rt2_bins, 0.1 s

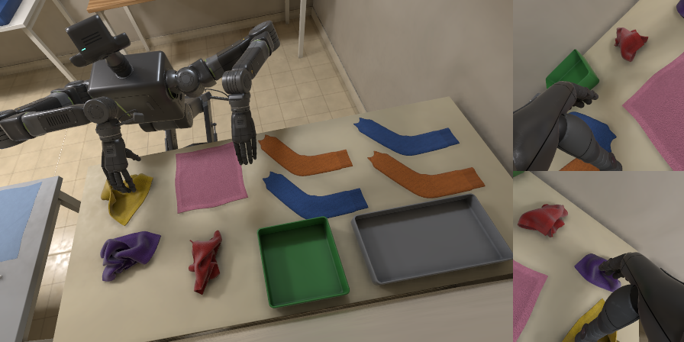R 433 56 212, 0 0 -100, 100 0 0, 96, tips 15 -12 123, 21 106 124, 4 106 125, -13 107 122, -28 104 102. L 353 416 188, 0 0 -100, -100 0 0, 96, tips 15 12 123, 21 -106 124, 4 -106 125, -13 -107 122, -28 -104 102. Base. Camera 865 515 910, -50 -6 -87, 5 99 -10

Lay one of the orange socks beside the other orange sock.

0 128 128 128 128 128 128 0 128 128 128 128 128 128 128 128 128 128 128 128 128 128 128 128 128 128 128 128 128 0 128 128 128 128 128 128 128 128 128 128 128 128 128 128 128 128 128 128
